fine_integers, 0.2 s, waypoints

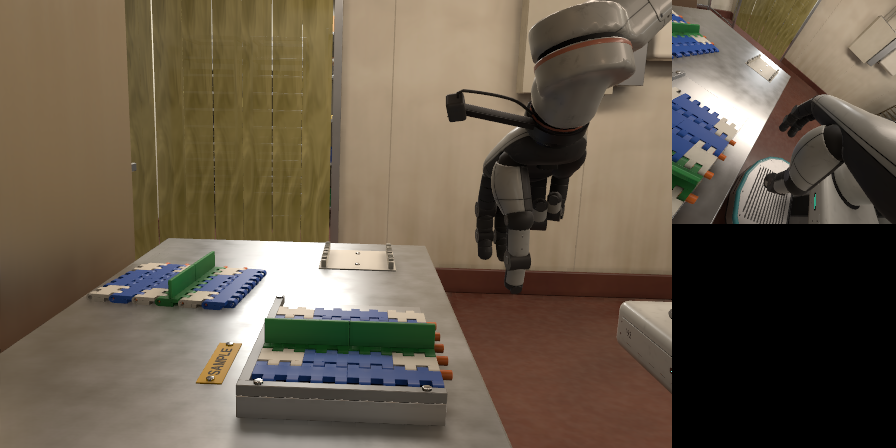R 428 115 125, -1 -9 -100, 1 -100 9, 90, tips 21 11 177, 34 122 178, 9 122 178, -14 57 94, -30 56 84. Base. Camera 612 892 315, 4 -98 -19, -100 -4 2
42794,11518,12458,30476,82,-115,8956,2118,1085,17665,3413,12173,17803,879,12170,17800,-1389,5722,9406,-2994,5566,8439,0,0,0

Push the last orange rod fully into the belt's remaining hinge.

done
